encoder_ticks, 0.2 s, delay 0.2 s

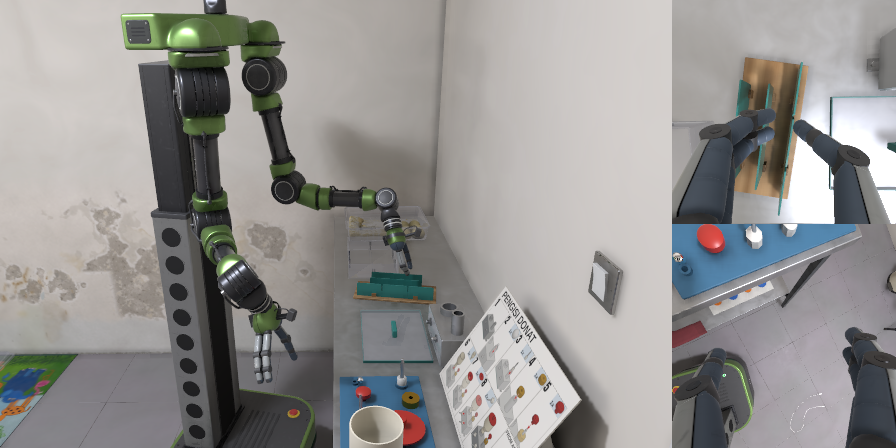R joints 55 -17 109 32 -100 38, 321 -439 917, 32 -28 -91, -16 -96 24, 126, tips 0 -75 146, 12 74 147, -12 74 147. L joints -2 4 88 36 -73 85, 566 158 915, 31 9 -95, 10 -99 -6, 19, tips 0 19 146, 12 -18 147, -12 -18 147. Torso joints 786. Base. Camera 693 -1421 1672, -21 91 -36, 98 22 -1
2672,1859,3292,2408,915,2485,126,0,-75,146,12,74,147,-12,74,147,2029,2096,3047,2459,1218,3021,19,0,19,146,12,-18,147,-12,-18,147,786,0,0,2048

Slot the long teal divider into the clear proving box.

2673,1859,3292,2408,915,2485,126,0,-75,146,12,74,147,-12,74,147,2003,2118,2995,2441,1190,3037,20,0,19,146,12,-18,147,-12,-18,147,786,0,0,2048
